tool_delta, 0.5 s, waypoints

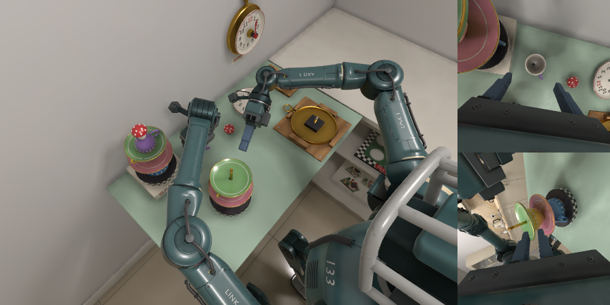R 51 638 398, -32 49 -81, 19 87 45, 18. L -88 684 453, -15 96 25, 70 -8 71, 86. Base. Camera 1608, 1 86 51, 100 -1 0

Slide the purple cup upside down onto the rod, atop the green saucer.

R500500500500500500500 L512502550508502502500 B500500500
